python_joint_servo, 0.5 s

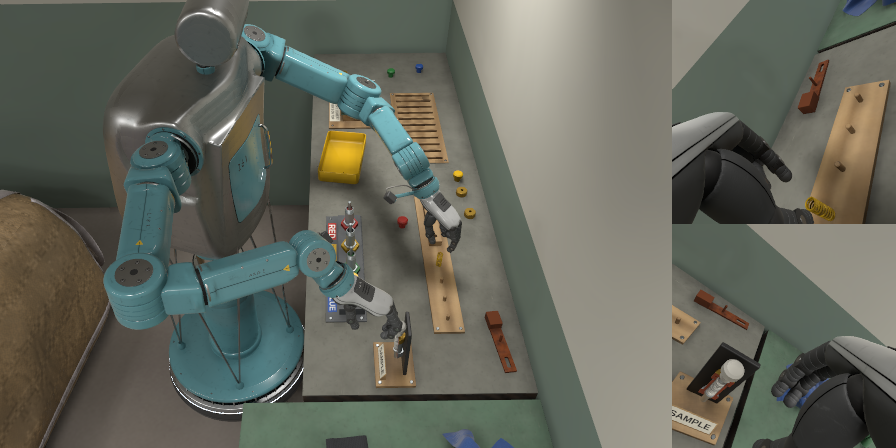R joints 103 75 -98 114 65 -60 46, 509 -360 202, 0 0 -100, 100 0 0, 42, tips 15 18 124, 24 75 126, 7 76 125. L joints 72 13 -74 74 39 -60 41, 611 -1 87, 4 -2 -100, -92 39 -5, 18, tips 15 -24 125, 15 -71 126, 6 -43 74. Torso joints 304. Base. Camera 619 -1015 1139, -18 68 -71, 97 25 -1
right.servo_j([1.798, 1.316, -1.703, 1.991, 1.130, -1.045, 0.808])
right.gripper.move(0.042)
right.move_thumb(0.015, 0.018, 0.124)
right.move_index(0.024, 0.075, 0.126)
right.move_middle(0.007, 0.076, 0.125)
left.servo_j([1.256, 0.219, -1.300, 1.290, 0.677, -1.044, 0.722])
left.gripper.move(0.018)
left.move_thumb(0.015, -0.024, 0.125)
left.move_index(0.015, -0.071, 0.126)
left.move_middle(0.006, -0.043, 0.074)
torso.move(0.304)
base.move(0.000, 0.000, 0.000)

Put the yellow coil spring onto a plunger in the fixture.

right.servo_j([1.798, 1.316, -1.703, 1.990, 1.131, -1.044, 0.807])
left.servo_j([1.237, 0.209, -1.305, 1.257, 0.658, -1.009, 0.716])
left.gripper.move(0.013)
left.move_thumb(0.016, -0.030, 0.124)
left.move_index(0.015, -0.065, 0.126)
